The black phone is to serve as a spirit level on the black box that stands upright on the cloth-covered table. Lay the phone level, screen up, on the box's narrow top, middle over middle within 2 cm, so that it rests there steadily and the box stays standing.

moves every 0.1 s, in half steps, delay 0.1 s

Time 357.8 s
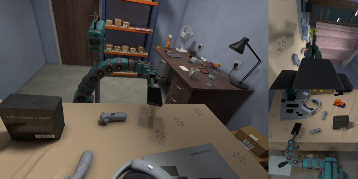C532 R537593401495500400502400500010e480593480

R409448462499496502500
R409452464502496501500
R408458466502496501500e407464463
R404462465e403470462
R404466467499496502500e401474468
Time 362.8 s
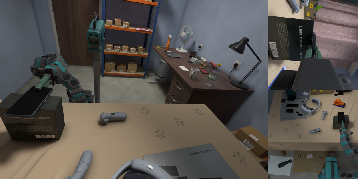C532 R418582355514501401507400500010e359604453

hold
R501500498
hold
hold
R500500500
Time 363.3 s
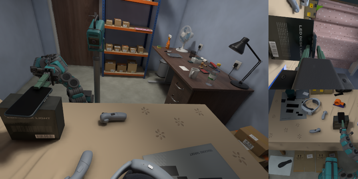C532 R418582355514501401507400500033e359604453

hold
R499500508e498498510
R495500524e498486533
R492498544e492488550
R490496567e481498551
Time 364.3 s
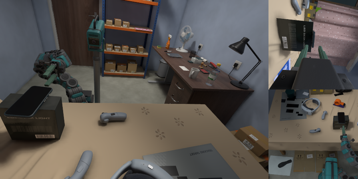C532 R414582378514501401507400500036e353603471

R499500508
hold
R501500498
hold
hold
hold
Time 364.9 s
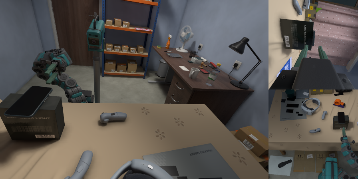C532 R414582379514501401507400500036e352603471

R503500499
hold
hold
hold
hold
hold
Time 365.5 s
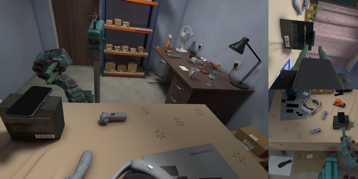C532 R414582379514501401507400500036e352603471

hold
hold
hold
hold
hold
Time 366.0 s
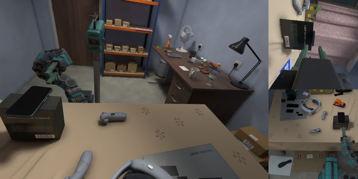C532 R414582379514501401507400500036e352603471

done
